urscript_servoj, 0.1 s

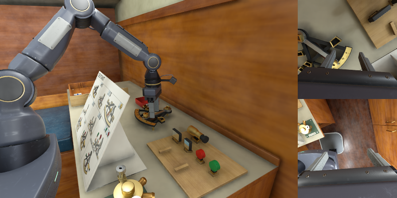R joints 12 -12 5 94 -19 95 -10, 300 -352 395, 0 0 -100, 0 -100 0, 110. L joints 21 37 8 88 -29 52 -25, 510 342 94, 3 -2 -100, -46 -89 1, 64. Torso joints 583. Base. Camera 365 -324 406, 17 92 -34, 98 -19 -3
servoj([0.2107, -0.2080, 0.0847, 1.6343, -0.3314, 1.6629, -0.1673]) # right
rq_move(0) # right
servoj([0.3588, 0.6468, 0.1329, 1.5427, -0.5034, 0.9009, -0.4400]) # left
rq_move(108) # left
set_torso([0.583])
set_base([0.000, 0.000, 0.0000])

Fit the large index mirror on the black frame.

servoj([0.2109, -0.2085, 0.0841, 1.6342, -0.3308, 1.6633, -0.1681]) # right
servoj([0.1751, 0.6914, 0.0432, 1.5338, -0.4736, 0.8473, -0.0032]) # left
set_base([0.000, 0.000, 0.0002])
